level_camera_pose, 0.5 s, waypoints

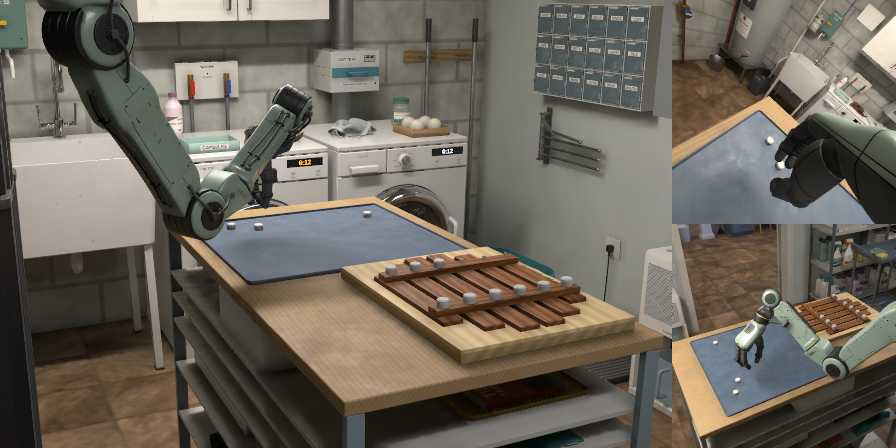R -176 472 1925, 0 100 0, -55 1 84, 25, tips 19 34 149, 31 78 150, 8 79 150, -13 48 80. Base. Camera 568, 0 27 96, 100 0 0
R456618731500600500445501584025t500500500i500500500m500500500r500500500 B500500500

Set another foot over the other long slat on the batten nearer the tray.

R438626747500600500433500574025t500499500m500501500
